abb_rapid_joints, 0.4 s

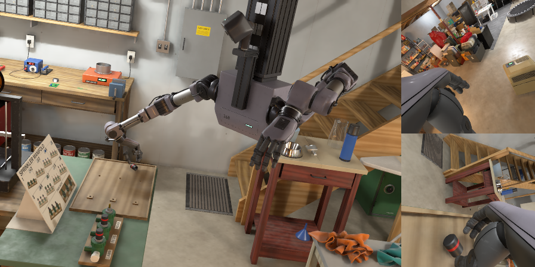R joints -18 56 57 78 -104 141, 78 -621 58, 6 53 -85, -99 11 0, 40, tips 15 19 124, 23 74 125, 5 75 125, -11 40 66, -27 37 59. L joints -23 143 74 -26 44 166, 592 425 634, 0 0 -100, -100 0 0, 96, tips 15 12 123, 26 -105 124, 5 -106 125, -16 -106 122, -40 -102 103. Torso joints 792. Base. Camera 1706 973 1148, -76 -55 -36, -62 76 16
T_ROB_R: MoveAbsJ [-17.7,56.5,56.6,77.6,-104.0,141.1], vmax, fine, tool0;
T_ROB_R: g_MoveTo 40.4;
T_ROB_R: Set_thumb [15.2,19.0,124.5];
T_ROB_R: Set_index [22.9,74.2,125.4];
T_ROB_R: Set_middle [5.0,74.7,125.4];
T_ROB_R: Set_ring [-11.3,40.3,65.9];
T_ROB_R: Set_little [-27.0,37.4,59.5];
T_ROB_L: MoveAbsJ [-22.8,142.9,73.6,-25.6,44.2,165.8], vmax, fine, tool0;
T_ROB_L: g_MoveTo 96.0;
T_ROB_L: Set_thumb [15.0,12.0,123.1];
T_ROB_L: Set_index [25.9,-105.4,124.4];
T_ROB_L: Set_middle [5.0,-106.2,125.3];
T_ROB_L: Set_ring [-16.1,-106.4,121.7];
T_ROB_L: Set_little [-39.7,-102.0,103.2];
Set_torso [791.7];
Set_base [0.0,0.0,0.0];

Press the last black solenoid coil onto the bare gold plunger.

T_ROB_R: MoveAbsJ [-15.4,54.9,54.1,74.7,-104.3,139.7], vmax, fine, tool0;
T_ROB_R: g_MoveTo 40.1;
T_ROB_R: Set_thumb [15.0,18.4,124.5];
T_ROB_R: Set_index [23.1,73.9,125.4];
T_ROB_R: Set_middle [5.0,74.8,125.5];
T_ROB_R: Set_ring [-11.4,40.5,65.5];
T_ROB_R: Set_little [-27.3,37.3,58.9];
T_ROB_L: MoveAbsJ [-22.8,142.9,73.5,-25.6,44.3,165.8], vmax, fine, tool0;
Set_base [-0.1,0.0,0.0];
